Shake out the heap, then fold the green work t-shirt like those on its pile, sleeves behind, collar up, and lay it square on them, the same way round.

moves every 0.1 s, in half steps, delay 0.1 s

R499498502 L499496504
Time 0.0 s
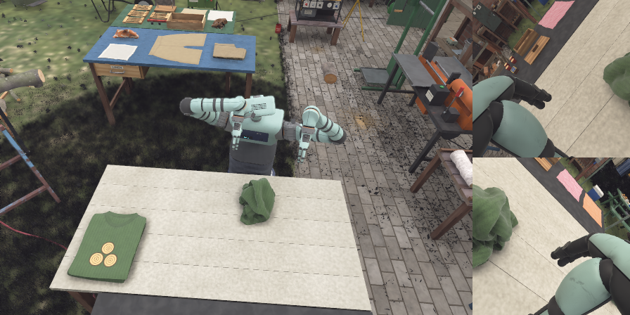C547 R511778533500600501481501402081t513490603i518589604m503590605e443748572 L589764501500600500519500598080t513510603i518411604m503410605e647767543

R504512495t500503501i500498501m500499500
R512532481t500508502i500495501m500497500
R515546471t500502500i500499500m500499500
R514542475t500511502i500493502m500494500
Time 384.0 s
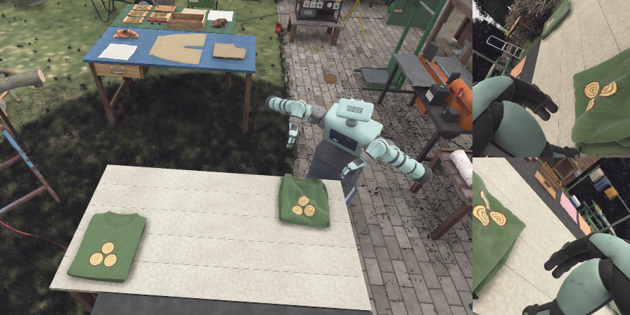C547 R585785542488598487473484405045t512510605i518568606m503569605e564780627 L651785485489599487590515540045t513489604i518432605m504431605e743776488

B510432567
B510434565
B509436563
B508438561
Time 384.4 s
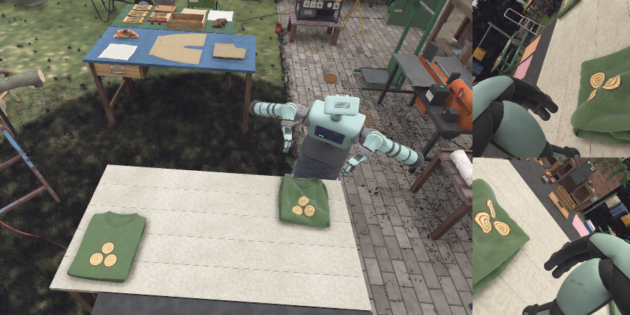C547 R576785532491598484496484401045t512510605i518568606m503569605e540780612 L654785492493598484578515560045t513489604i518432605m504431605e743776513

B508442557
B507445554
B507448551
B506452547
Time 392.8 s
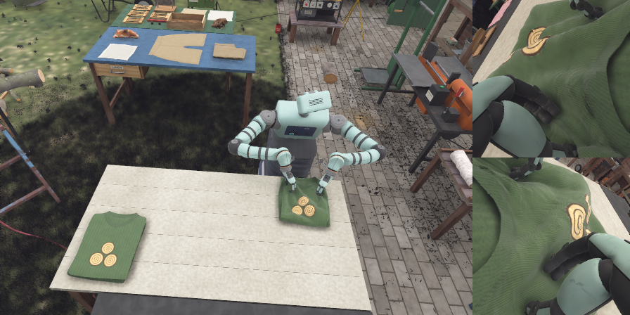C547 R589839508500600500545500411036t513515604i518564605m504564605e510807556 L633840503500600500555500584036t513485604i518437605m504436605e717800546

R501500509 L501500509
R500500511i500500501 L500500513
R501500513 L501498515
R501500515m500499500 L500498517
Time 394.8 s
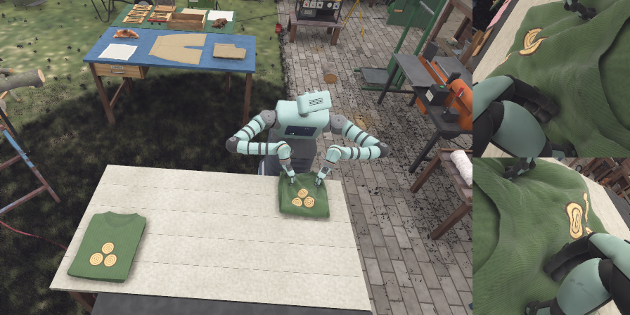C547 R590840521500600500545500411036t513515604i517563605m503564605e507805558 L634840520500600499554501584036t512484604i518436606m503436605e721798549

Ri501500501m501500501
Lt501501500i500501500
Rm500500501
hold
R501500503
hold
hold
Lm501500501
Ri500499499
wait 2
Rm500501500 Lt501500501
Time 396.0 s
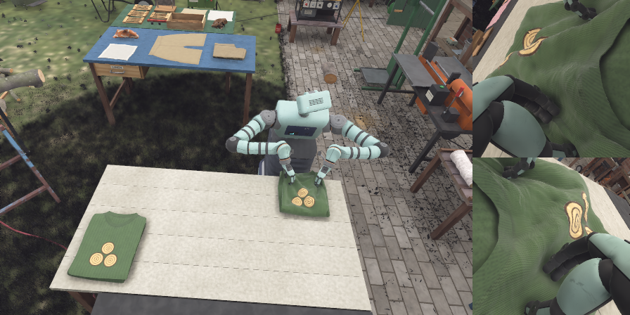C547 R590840522500600500545500411036t513515604i518563605m504563606e507805559 L634841520500600499554501584036t513485604i518437605m504437606e721798549

Rt500498500 Li499500501
Rm500501499
Lm499500499
Rt500497501i499501501m500502500 Li500501500
R499490502i499502500 L501490503t500502499i500499499m499498499
R499476502t500496500i500502500m500503500 L501476503502500501500t500500499i500501499m500501500
R499462502t500496500i500504500m499504500 L500460500t500505499i500497499m500496500
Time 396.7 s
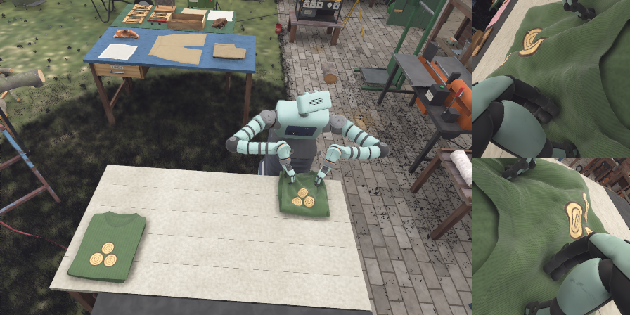C547 R590839522500600500545500411038t513513605i517564605m504565605e507805559 L634840520500600499555500584036t513485605i517436606m503436605e721798549

R500452500t500499499i500502500m500502500 L500448500t500502500i500499500m500499500
R498452499496502499500t500498499i500504500m500503500 L500448500496498500500t500505500i500494500m500495500
R498458499490504498500t501500500i500502500m500501501 L501456498491494501500t500501500i500498500m500499500
R497462497483508500500t500496500i500505500m500505500 L502462494484492503500t500506500i500494500m500494500
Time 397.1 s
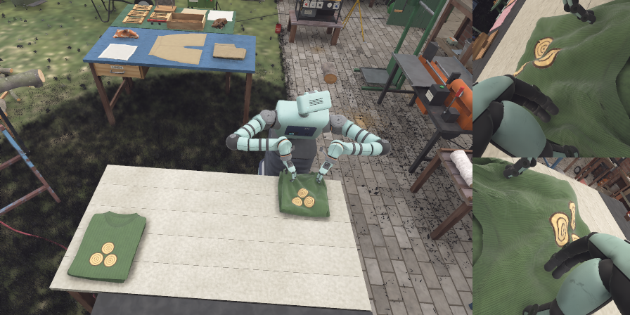C547 R590830521500600499545499411044t512511604i517567605m503568605e507799559 L634830520500600499554501584041t513488604i517434605m503434605e721792550

R497466492477510498500t500499500i500501500m500501500 L503466493479490505500t500501500i500499500m500499500
R498468489475512497500t500494500i500506500m500506500 L504468489476488506500t500506500i500494500m500494500
R495468485475512499500t500499500i500501500m500501500 L504468484475488503500t500501500i500499500m500499500
R494472481475512499500t500494500i500506500m500506500 L503472480475488503500t500506500i500494500m500494500
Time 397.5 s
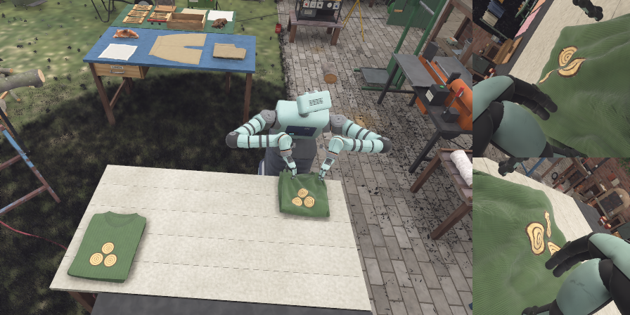C547 R589823519501599484538484409050t513508604i517571605m503571605e507796559 L635823517497599484547515587049t513491604i517430605m503430605e722789551

R494476476475512497500t500499500i500501500m500501500 L503478475475488503500t500501500i500499500m500499500
R495480474475512497500t500494500i500506500m500506500 L502482471477488504500t500506500i500494500m500494500
R493486474477512498500t500499500i500501500m500501500 L502486471477490504500t500502500i500499500m500499500
R495490474479510499500t500494500i500506500m500506500 L504490472480490503500t500506500i500494500m500494500
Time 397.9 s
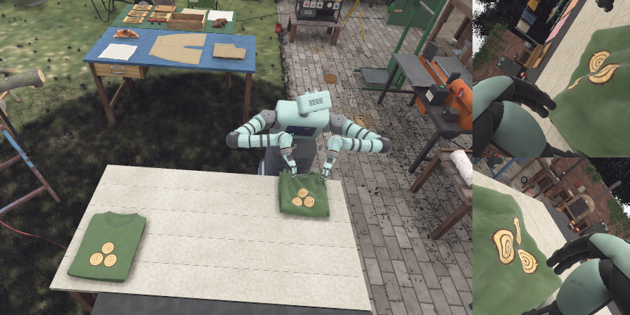C547 R588818513500594465529467410058t513504604i517575605m503575605e507796559 L636818511497594466538532586057t513495604i517426605m503426605e721789550

R494492476481508499500t500498500i500501500m500501500 L505492474481492504500t500502500i500499500m500499500
R495494479485506499500t500493500i500506500m500506500 L504494478484492503500t500506500i500494500m500494500
R497496484487506500500 L503498482489494502500t500505500i500495500m500495500
R499498491 L500498489493496502500
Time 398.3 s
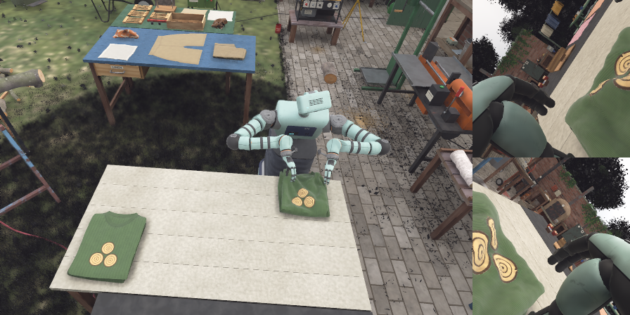C547 R586816507498588453523455414067t512499605i518579605m503579605e508799558 L637817504497588453532545583065t513500605i518422605m503422605e720792549

hold
R499496502
hold
hold
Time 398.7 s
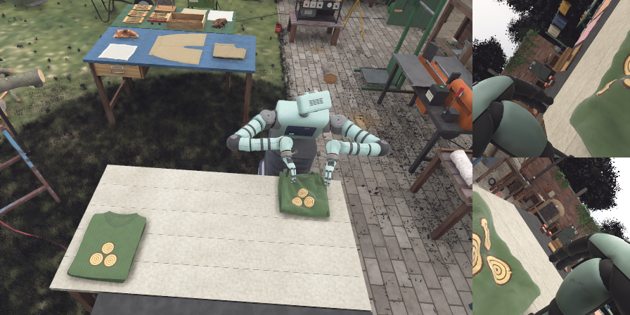C547 R586816505497587451522452415075t512495604i518583605m503583605e508800557 L637817502497587451530548583074t513504604i518417605m503417605e720793549

hold
B498500500
B490500500
B478500500
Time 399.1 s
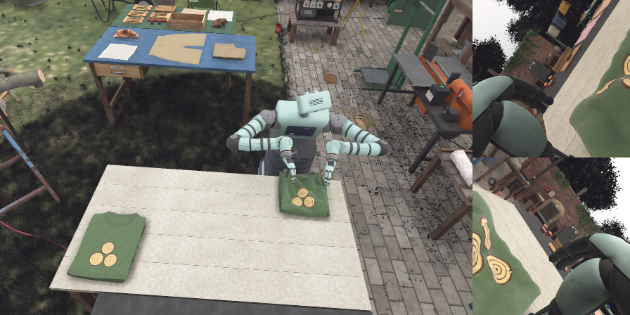C547 R586817505497587451522452415075t512495604i518583605m503583605e508800558 L637817502497587451530548583074t513504604i518417605m503417605e720793549

B464500500
B453500500
B445500500
B441500499
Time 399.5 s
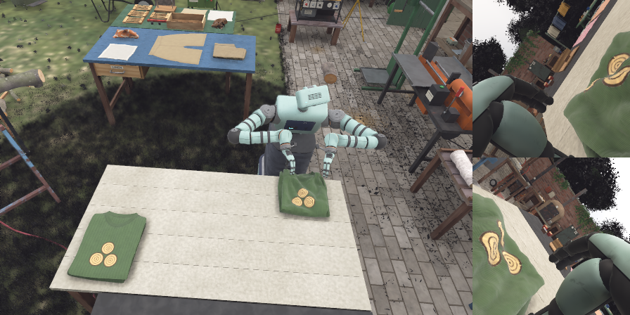C547 R587816523497587450522452415075t512495604i518583605m503583605e509799572 L638816520497587451530548582074t513504605i518417605m503417605e721793564

B442500499
B445500500
B452500500
B462500500
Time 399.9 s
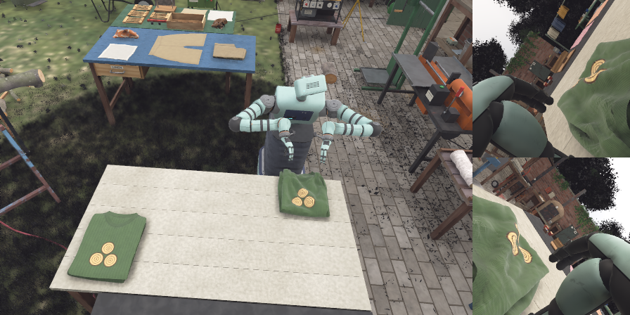C547 R588816548497587450521452415075t512495604i518583605m503583605e510800598 L639816546497587451530548583074t513504605i518417605m503417605e722793589

B474500500
R500502496500500500500 B488500500
hold
hold
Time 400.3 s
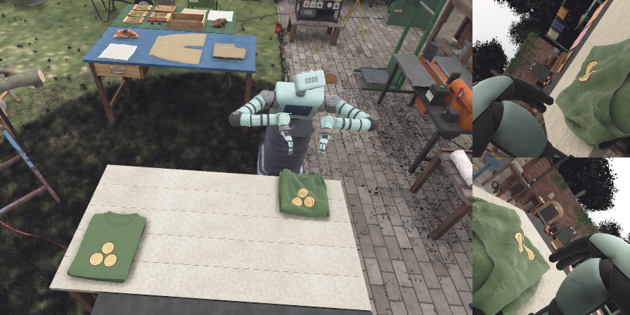C547 R589816558497587450521452415075t512495604i518583605m503583605e511800610 L639816555497587451530548582074t513504605i518417605m503417605e722794601

hold
hold
hold
hold
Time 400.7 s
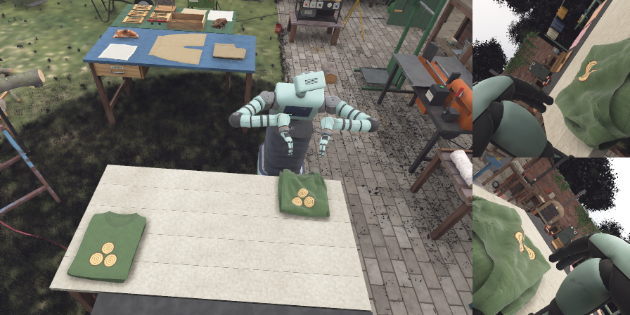C547 R588816557497587450521452415075t512495604i518583605m503583605e511800610 L639817554497587451530548582074t513504605i518417605m503417605e723793601

hold
hold
hold
R500502504497500501500 L499502504497500501500
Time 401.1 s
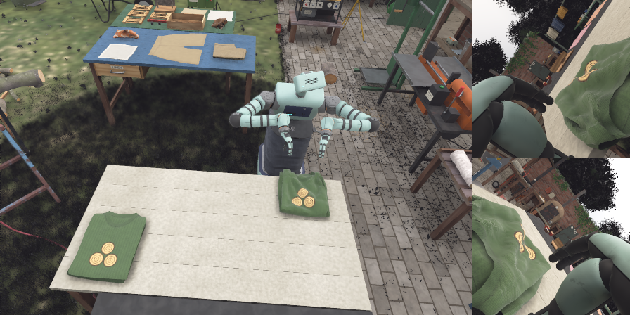C547 R588817557497587450521452415075t512495604i518583605m503583605e511800610 L639817554497587451530548583074t513504605i518417605m503417605e722793601

R500508504494500500500 L499508504494500500500
R501512503492500499500 L499512502492500499500
R502516501491500501500 L499514502491500501500
R501518503489500500500 L499518504489500500500
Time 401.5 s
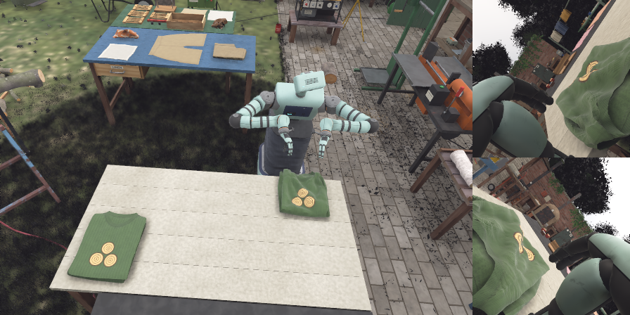C547 R589819557497584446521448417075t512495604i518583605m503583605e511802610 L639819554497585447530551580074t513504605i518417605m503417605e722796600

R501520503487500500500m500501500 L497520503487500500500t500501500i500499500m501499500
R501522503487500501500 L497522501487500501500
R502526501487500501500i500501500 L497524501485500501500
R504526501485500501500 L497526503483500500500m500499500
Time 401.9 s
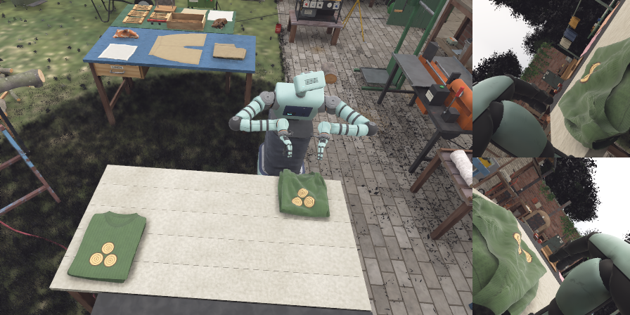C547 R589824557497579439522441423076t512495604i518583605m503584605e511808610 L639824554497579439530559575076t513505604i518416605m504417605e722801600

R504526501483500500500t500499500 L496526500482500502500
R503526499482500502500 L496528499482500502500
R503528499482500502500 L497528497483498500500e494532498
R501528496483500500500 L497528497483498500500e492528499
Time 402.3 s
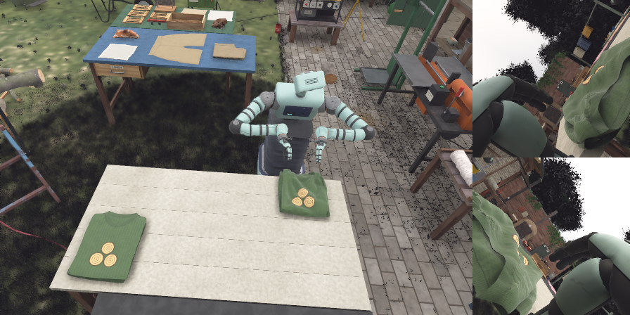C547 R589830556496570429522431431077t512494604i518584605m503584605e511816611 L638831553496570429529569567077t513505604i518416605m504416605e722810600

R502526494483498500500 L495526496482500502500e494530500
R502526494482498502500 L495526496482500502500
R503526493483500500500 L497526492485500501500
R501524481487500500500e507512498 L496524481487500500500
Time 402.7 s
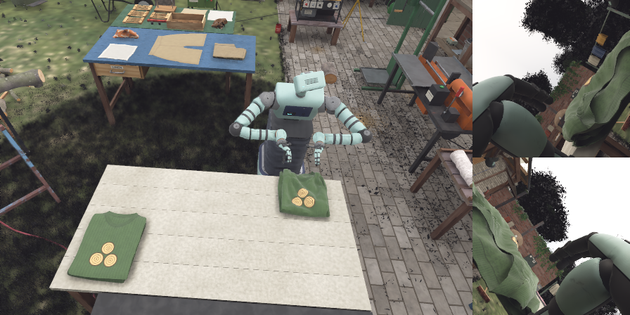C547 R590836554496562421523424439077t512494604i518584605m503584605e512822612 L637836552496562421528576558077t513505604i518416605m504416605e720817600

R501524470489500500500e509504493 L495524473489500500500
R501518464491500501500e512504492 L496520466491500501500
R500514461493500502500e512502492 L497514463494500500500
R499506463496500500500e512496492 L496506464496500500500
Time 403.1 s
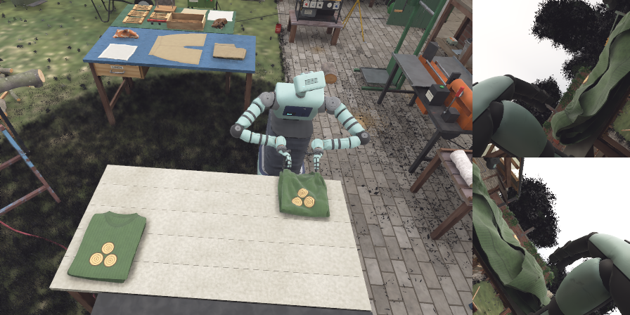C547 R590842547496554416523419447077t512494604i518584605m503584605e513825611 L636842544496554416528581551077t513505604i518416605m504416605e718821599

R499502468e510494491 L497504469
R500500472e510494491 L497500473
R499500474e508494490 L498498476
R500498478 L499498480
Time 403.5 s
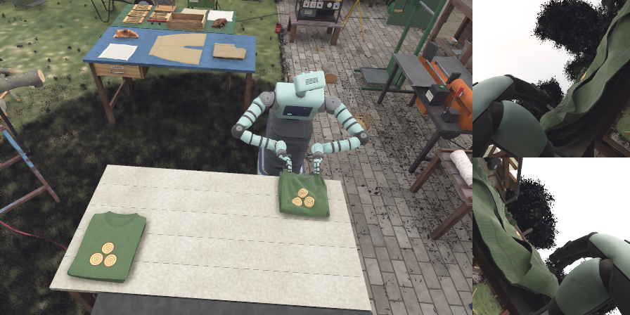C547 R590843540496553415523418448077t512494604i518584605m503584605e515824610 L635843538496553415528582550077t513505604i518416605m504416605e716820598

R499496485 L499498485
R500494494 L499496491
R500496500
hold
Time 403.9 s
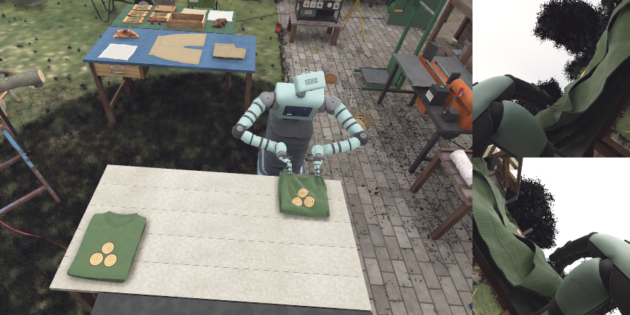C547 R590843536496553415523418448077t512494604i518584605m503584605e516823609 L635844534496553415528582550077t513505604i518416605m504416605e715819597

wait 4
R499496502
hold
hold
hold
Rt500502500i500498500m500498500 Lt500498500i500502500m500502500
Rt500506501i500496501 Lt500495501i500503501
Rt500502500i500498500 Lt500498500i500502500
Rt500507501i500496501m500498500 Lt500494501i500504501m500502501
Rt500500499i500500499m500498500 L499496502t500499499i500501499m500503500
Rt500503500i500499500 Lt500498500i500501500m500502500
Rt501514501i500492501m500494500 Lt500489501i500506501m500505500
Rt500501500i500499500m500499500 Lt500499500i500501500m500501500
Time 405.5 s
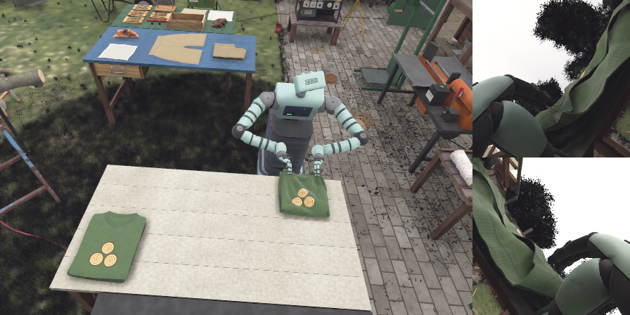C547 R590843536496553415523418448068t513500605i518580606m503580605e516823609 L635844534496553415528582550067t513500605i518420606m504420605e715819597

Rt500509500i500494500m500496500 Lm500502500
Rt500495499i500504499m500499500 Lt500503499i500500499m500501500
Rt500499500i500501500m500498500 Lt500499500i500499500m500502500
Rt500510499i500494500m500494500 Lt500489500i500506501m500505500
Rt500500499i500499499m500498500 Lt500498500i500503500m500503500
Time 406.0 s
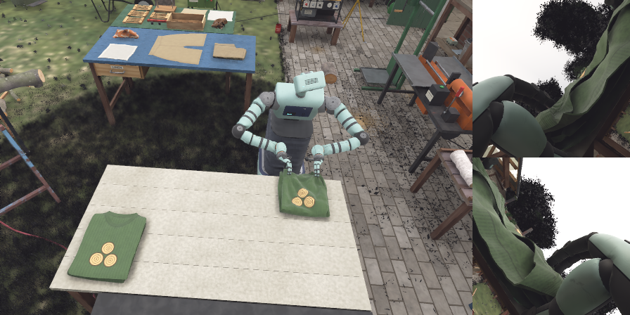C547 R590843536496553415523418448060t513505605i518578606m503577605e516823609 L635844534496553415528582550062t513498605i518422606m504423605e715819597

Ri500499499 Lt500496500i500503500
Rt500501500i500500499m500496500 Lt501487498i500509499m500506499
Rt500511499i500494500m500493499 Lt500503500i500500499m499500500
Rt501515499i500491500m500493499 Lt500496500i500502500m500503500
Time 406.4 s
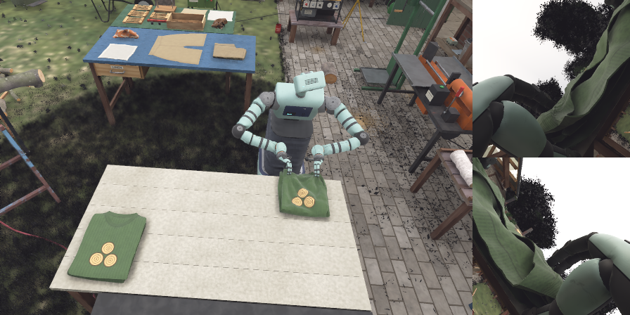C547 R590843536496553415523418448055t513507604i518575605m503574605e516823609 L635844534496553415528582550051t513491605i518427606m504426605e715819597

Rt500511499m500495499 L499496502t499507500i500498500m500500501
Rm500496500 Lt500501500i500502500m500503500
Rt500499500i500499500m500498500 Lt500497500i500503500m500501500
R500494500t500493501i500501500m500502501 Lt501488498i500508499m500504499
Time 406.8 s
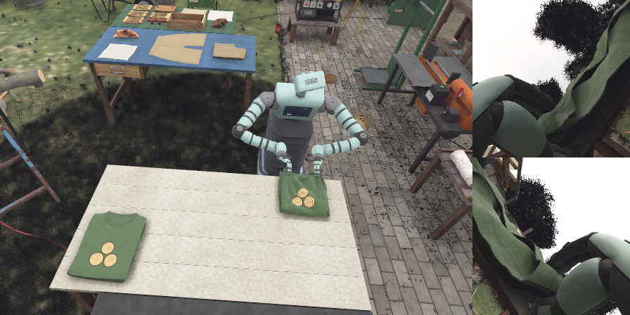C547 R590843536496553415523418448033t513520604i518566605m503566604e516823609 L635843534496553415528582550049t513491605i518429606m504429606e715819597

Rt500489501i500503500m500504501 Lt500499500i500501500m500501500
R501496503 Lt500492499i500506500m500506500
Lt500490498i500508499m500507499
Lt500492499i500507499m500506499
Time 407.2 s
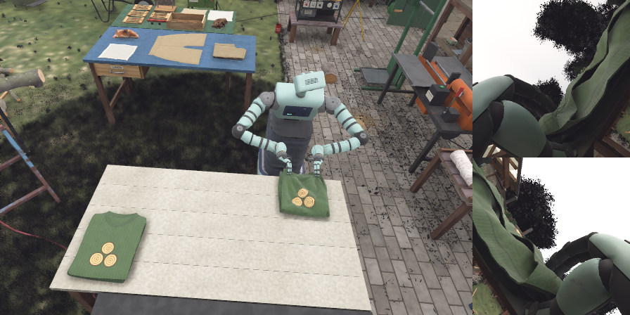C547 R590843536496553415523418448042t513513605i518568605m503568605e516823609 L635843534496553415528582550040t513485604i518433605m503431605e715819597

Lm500504500
Rt500502500i500497500m500498500 Lt500501500i500501500m500503500
Rt500507499i500496500 Lt500503501i500499501m500501501
Rt501514498i500492499m500496499 Lt500507501i500496501m500497500
Rt501518497i500490499m500494499 Lt500509501i500494500m500495500
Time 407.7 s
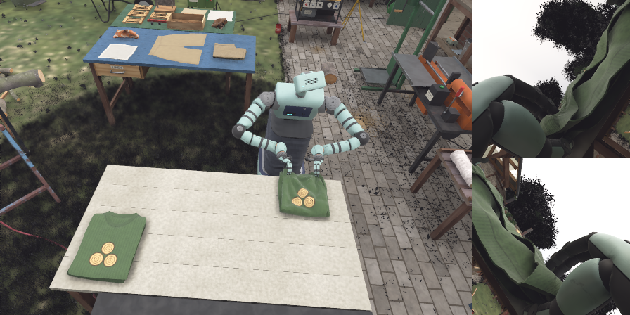C547 R590843536496553415523418448043t513512605i518567605m503568605e516823609 L635843534496553415528582550026t513478603i517440605m504439605e715819597

Rt500511498i500493499 Lt500508500i500495500
Rt500504500m500496500 Lt500505500
Rt500499501i500499500m500497500
Rt500497501
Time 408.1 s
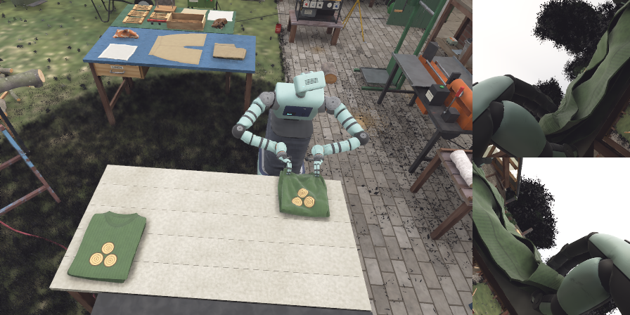C547 R590843536496553415523418448022t513525603i518559604m503562605e516823609 L635843534496553415528582550040t513487604i518434605m503434605e715819597

Ri500500501 L499494502t500498500i500502500m500502500
Rt500497501i500501501m500500501 Lt500492500i500504500
Rt499494501i500503501m500502501 Lt501485498i500509499m500504500
Rt499492501i500504500m500504500 Lt501479496i500513498m500506499
Rm500503500 Lt501487497i500509498
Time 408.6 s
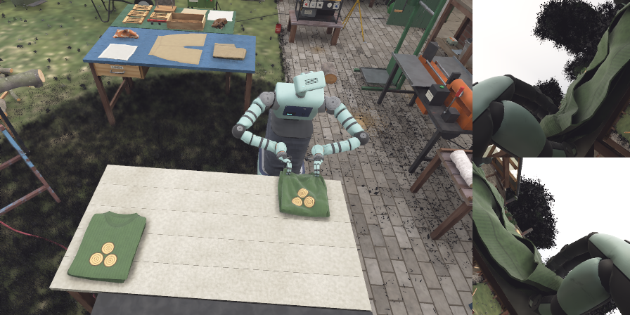C547 R590843536496553415523418448026t513521604i518560605m503561605e516823609 L635843534496553415528582550031t513481604i517438605m504436605e714819597

Rt500496500 Lt500495499i500504499m500504499
Ri500501500 Lt499502501m500503500
Lt499504502i500499501m500501501
Rt500502500i500498500m500498500 Lt499504502i500499501
Rt501508499i500496499 Lt500505501i500498501m500499501
Rt501516497i500491499m500495499 Lt500507501i500496501m500498500
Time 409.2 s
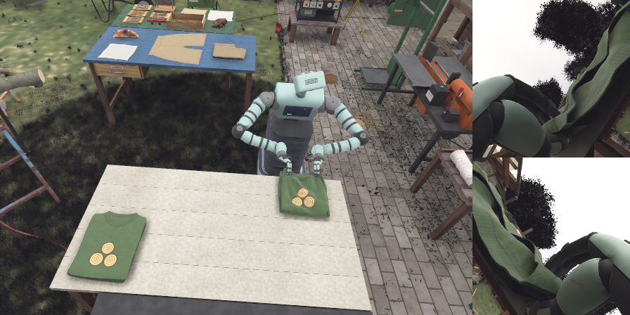C547 R590843536496553415523418448035t513515604i518563605m503563605e516823609 L635843534496553415528582550017t513473603i518445604m504441605e714819597

Rt502522494i500487497m500493498 Lt500509501i500495501m500498500
R499496502t501515496i500490498 Li500495500m500498500
Rt500505499i500495499m500496499 Li500497500
Rt500498501i500498500m500499500
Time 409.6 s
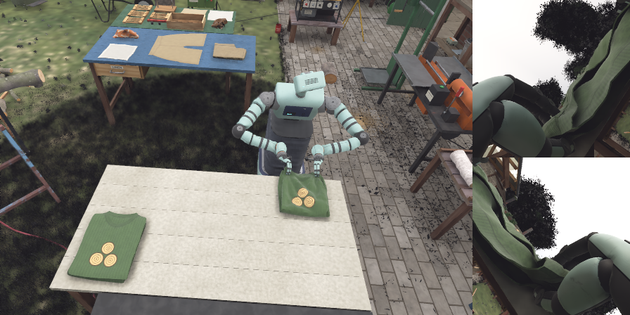C547 R590843536496553415523418448011t514532601i518555604m503557604e516823609 L635843534496553415528582550028t513481604i518440605m503439605e714819597

Rt499496502i500499500m500500501
Ri500499500m500500501 Lt500498500i500502500m500502500
Rt500496502i500500501m500500501 Lt500494499m500501500
Rt500494501i500502501m500501501 Lt501486497i500507499m500503499
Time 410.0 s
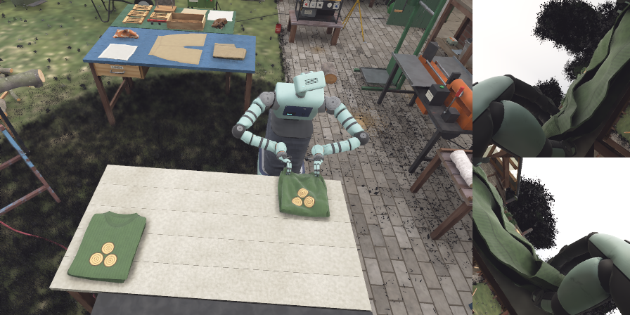C547 R590843536496553415523418448015t513528603i518555604m503557604e516823609 L635843534496553415528582550030t513482605i518439605m503439605e714819597

Rt500493501i500503501m500502501 Lt502480494i500512497m500506498
Ri500503500 Lt501485496i500510498
Ri500503500 Lt500494499i500504499m500503500
Rt500501500i500499500m500499500 Li500503499m500502500
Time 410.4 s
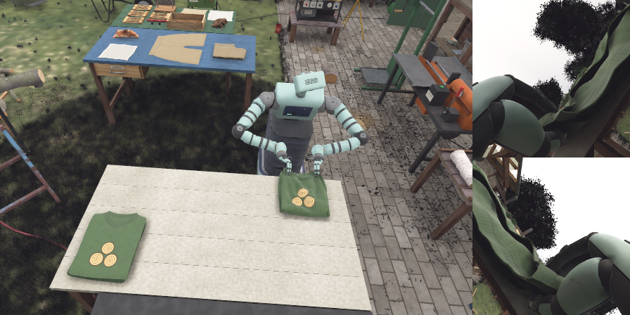C547 R590843536496553415523418448025t513521604i518558605m503558606e516823609 L635843534496553415528582550008t514466601i518447604m504445604e714819597

Rt500507499i500495499m500497499 L502496501500502500500t500498500m500502500
Rt501513497i500491498m500495498 Lt500499500i500502500m500502500
Rt501519495i499488497m500494498 Lt500501501i500501501
Rt501513496i499492498 L499498502t500503501i500500501m500500501
R500496500t502517493i499488496m500494498 Lt500498499i500503499m500502500
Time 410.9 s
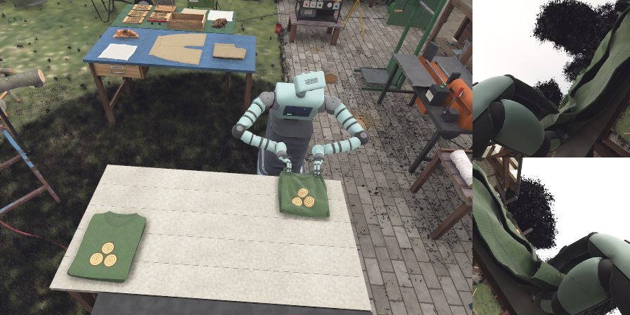C547 R590843536496553415523418448014t513528603i518553604m503555604e516823609 L635843533495553415528582550008t513467602i518447604m504446604e715818597

Rt502517493i500485495m501493498 Lt500493498i499506498m500504499
Rt502514494i500487495 L499496502t500494499i500504499m500503500
Rt502517493i500485495m501493498 Lt501493498i500505499m500503499
Rt503523488i499480492m500490496 Lt502484493i500512496m500506498
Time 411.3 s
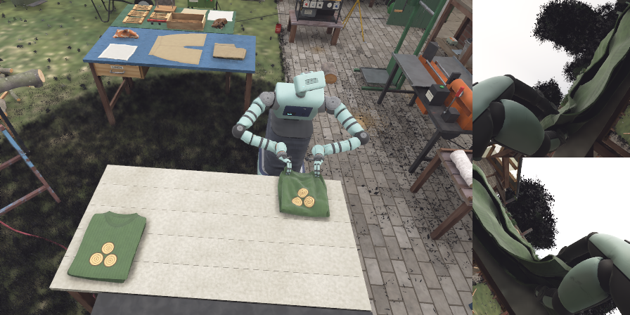C547 R590843535496553415523418448007t513533602i518553605m504553604e516823609 L635843533496553415528582550006t513467603i518448604m503447605e715819597

Rt504527485i499477490m500489495 Lt503475487i499519492m500510496
R501498503t504530482i498474488m500487494 Lt504470482i498523489m501512495
Rt504530481 Lt505470481i498524488m501512494
Rt505530481i499473487m500486494 Lm501513494
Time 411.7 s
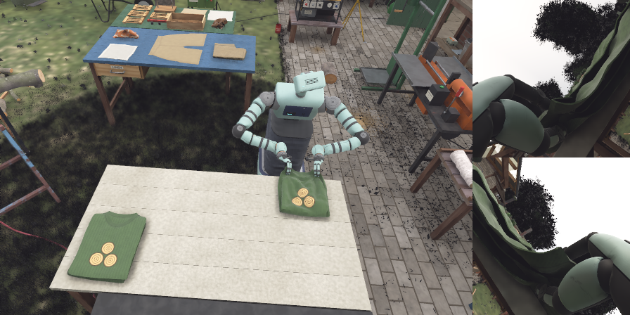C547 R590843535496553415523418448005t513535602i517553605m504552605e516823609 L635843533495553415528582550002t514464602i519449605m504448604e715819597

Ri499472487 Lt504470480i497525487
Rt505530481m501485494 Lm500514494
Ri498472486
Rt505531480m501485493 Li498526487
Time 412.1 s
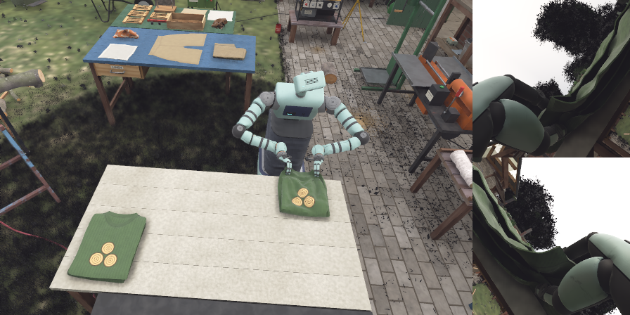C547 R590843535496553415523418448005t513535602i518553605m503552605e516823609 L635843533495553415528582550002t514463602i518449605m504449605e715819597

Rt505532480i499471486
Lt505469480
hold
Ri499471485m503485493 Lm500514493
Rt505533479i499470485
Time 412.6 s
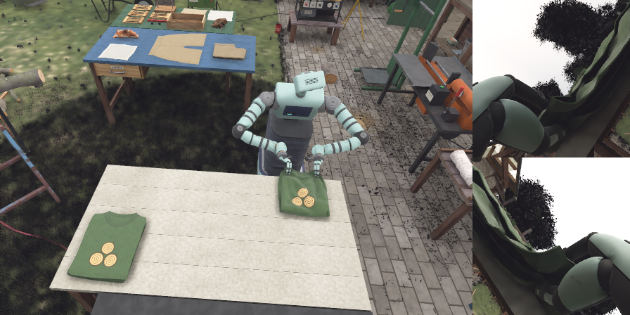C547 R590842536496552415523418448005t513535602i517553606m501551605e516823609 L635843534495553415528582550002t514464602i518449605m505449605e715819597

Li499527486
Rm500484492
hold
hold
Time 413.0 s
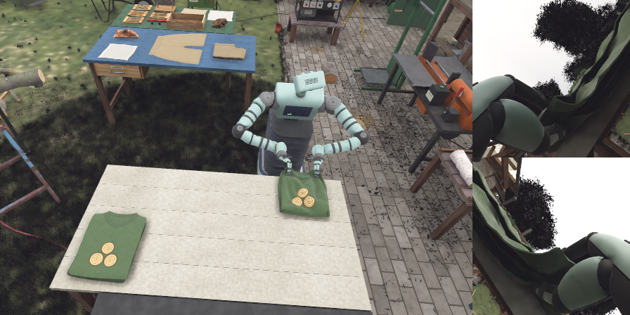C547 R590842536496552415523418448005t514535603i518553606m506552606e516823609 L635843534495553415528582550002t514463602i517449605m506449605e715819597

Rt504533478
R499500502 L500496500
R499494502 L500492500
R500488500 L502486501
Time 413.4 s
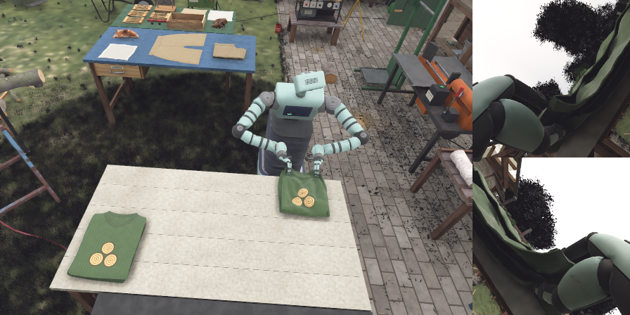C547 R590842536496552415523418448005t515535603i518552606m507551606e516823609 L635842533495553415528582550002t514463602i517449605m506449605e715818597

R500482500 L502480501
R499478502 L502476501
R497474501 L502472501e500482496
R498472499 L502470501e498480495
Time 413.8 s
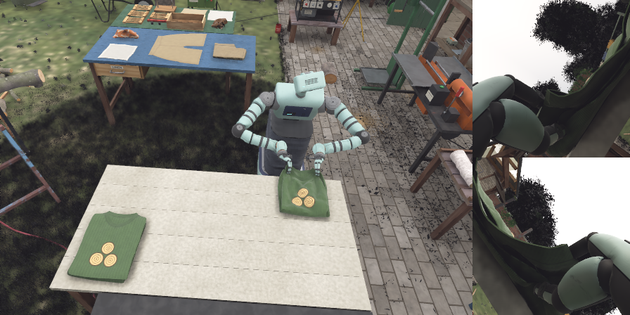C547 R590839535496553415523418448004t515535603i518551606m508552606e516821608 L635839533495553415528582550001t514463602i517449605m506449605e715817597

R500470500 L501468498500498500500e497482497
R500466500 L501466498
R499464497502500501500 L501464498
R499462497e500474494 L501462498t505469479
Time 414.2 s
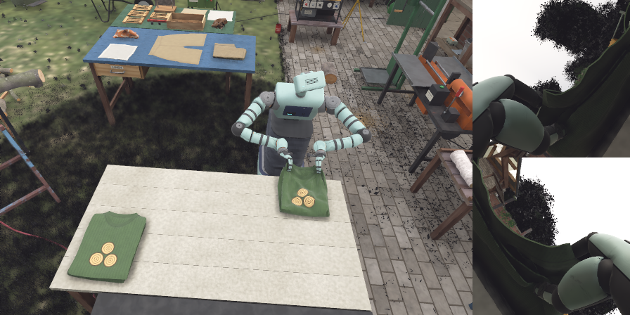C547 R589832535496553415523418447004t515535603i518551606m508552606e515818608 L635832532496553415528582550001t514463602i517449605m506449605e716812596

R500460496e500472494 L500460496
R500460494e502476494 L498458493
R500458494 L498456493
R498454493 L500454494
